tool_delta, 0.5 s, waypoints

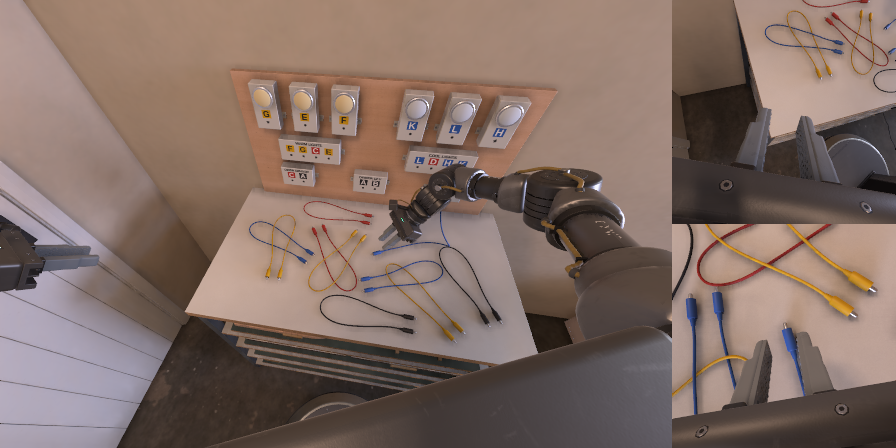R 160 677 489, -55 82 -13, -23 0 97, 25. L -478 409 263, 39 74 54, 82 0 -58, 25. Base. Head -13 50. Camera 745, 0 77 64, 100 0 0

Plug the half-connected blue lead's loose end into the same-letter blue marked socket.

R479503548506501491500 L500500500 B500500500
